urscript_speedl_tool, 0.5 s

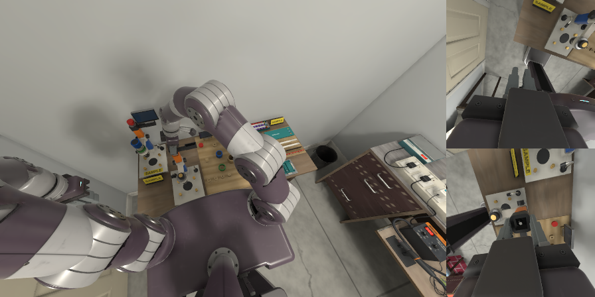R -244 618 375, -23 97 -7, -27 1 96, 38. L -436 509 109, 0 100 0, 91 0 41, 13. Base. Camera 925, 0 86 52, 100 0 0

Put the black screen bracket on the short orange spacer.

speedl(in_tool([-0.012, -0.001, 0.041, -0.01, -0.01, -0.01]), a=5) # right
rq_move(179) # right
speedl(in_tool([0.000, 0.000, 0.000, 0.00, 0.00, 0.00]), a=5) # left
rq_move(220) # left
set_base([0.000, 0.000, 0.000])
